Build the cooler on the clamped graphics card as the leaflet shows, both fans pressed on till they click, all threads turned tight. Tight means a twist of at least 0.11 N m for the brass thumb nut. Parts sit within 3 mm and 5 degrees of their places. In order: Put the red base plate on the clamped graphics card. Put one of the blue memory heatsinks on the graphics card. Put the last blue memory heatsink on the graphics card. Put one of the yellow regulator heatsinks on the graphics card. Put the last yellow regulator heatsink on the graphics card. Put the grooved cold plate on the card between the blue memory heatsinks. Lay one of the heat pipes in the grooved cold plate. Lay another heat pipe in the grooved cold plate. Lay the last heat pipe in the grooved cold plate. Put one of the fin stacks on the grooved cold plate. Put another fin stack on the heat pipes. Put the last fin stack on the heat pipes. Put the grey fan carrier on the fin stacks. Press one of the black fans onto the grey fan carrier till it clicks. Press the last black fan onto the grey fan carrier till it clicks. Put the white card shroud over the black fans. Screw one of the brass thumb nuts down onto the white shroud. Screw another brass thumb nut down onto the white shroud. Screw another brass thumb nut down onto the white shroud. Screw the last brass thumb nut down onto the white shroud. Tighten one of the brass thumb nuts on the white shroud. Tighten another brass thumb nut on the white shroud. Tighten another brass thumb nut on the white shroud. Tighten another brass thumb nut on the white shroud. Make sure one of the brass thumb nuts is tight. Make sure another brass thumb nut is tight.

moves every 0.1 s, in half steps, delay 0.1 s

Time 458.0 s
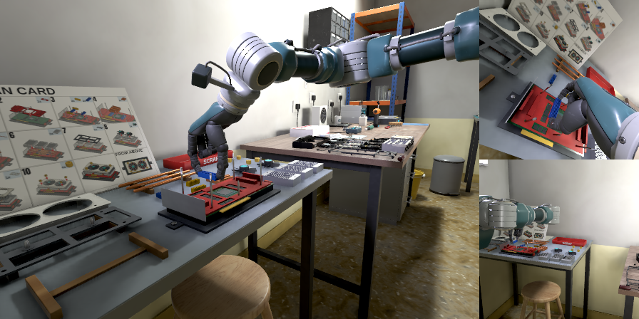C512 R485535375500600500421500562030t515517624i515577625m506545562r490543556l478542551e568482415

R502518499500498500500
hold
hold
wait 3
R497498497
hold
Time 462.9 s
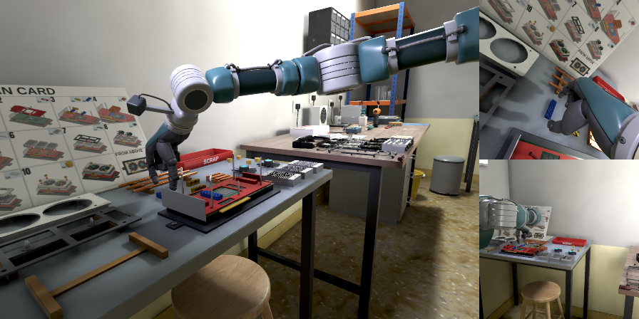C512 R456542391500600500425500567036t515511624i515582625m506543574r490540566l478539560e555484399

hold
hold
R502512499t500498500i500502500
R502524499
R502530499
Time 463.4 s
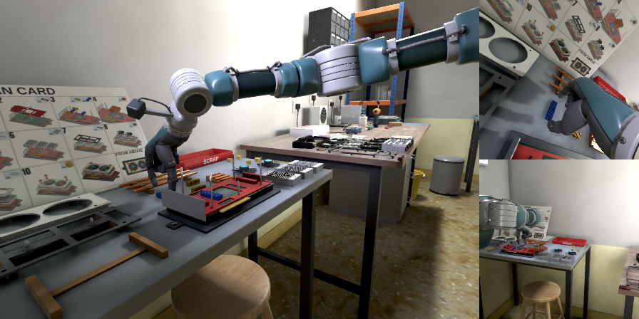C512 R456544391499600500425500567038t515510624i515584625m506543574r490540566l479539560e555486398

R502524499501502502500
R502514499
hold
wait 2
Rt500506500i500494500
Rt500511500i500489500
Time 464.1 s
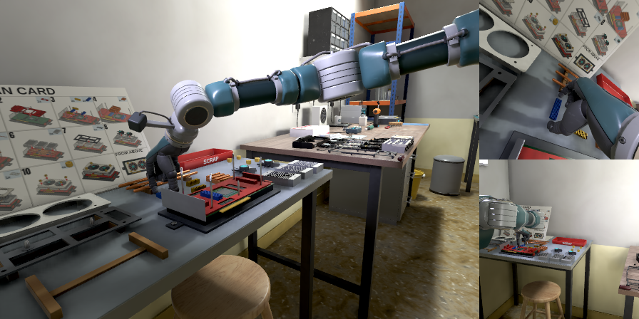C512 R456548391499600500426499567038t515510624i515584625m506543574r490540566l479539560e555488398

Rt500504500i500497500r500500499
Rt501507499i501494499m500500498r500500497l500500498
Rt501507499i501493499m500500497l501500497
Rt501508499i501491499m500500497r500500497
R502490499t500508499m500500497r500500497l501501497
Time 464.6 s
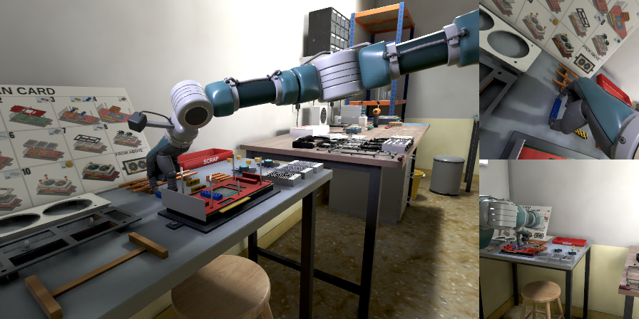C512 R456548391499600500426499567029t515517624i515578625m506543571r490540564l479539557e555488398

R502476499i500491499m500500497r500500497
R509454498m500500497r500500497l500500498
R520434498500498500500m500500497r500500497l500500498
R544426499500496500500
R574434499500496500500t500509499m500500497r500501497l500501498e548466570
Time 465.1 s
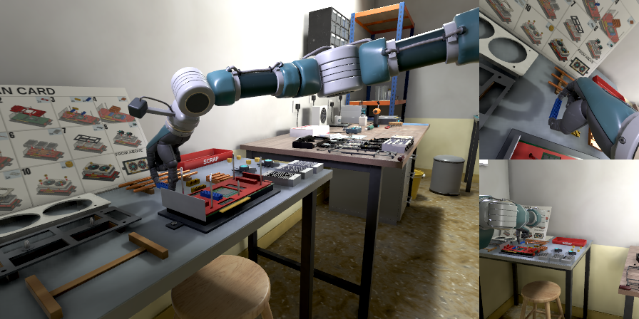C512 R458538391499600500425499567029t515516624i515577625m506543567r490540559l479540554e558482404

R598452499500496500500e564472579
R609468497499496498500e572482576
R614486496499496498500m500501498r500501499l500501499e576498569
R614498496499496498500e573500559
R601518497
